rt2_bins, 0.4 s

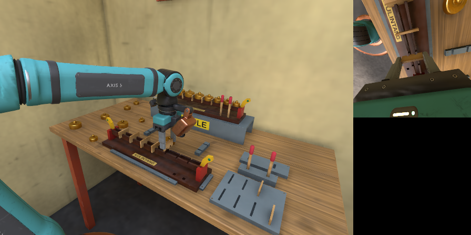R 437 65 110, 0 -1 -100, 91 41 0, 55. Base. Camera 148 -459 479, 48 78 -41, 85 -52 1

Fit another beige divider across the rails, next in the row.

0 128 129 127 128 128 128 151 128 128 128
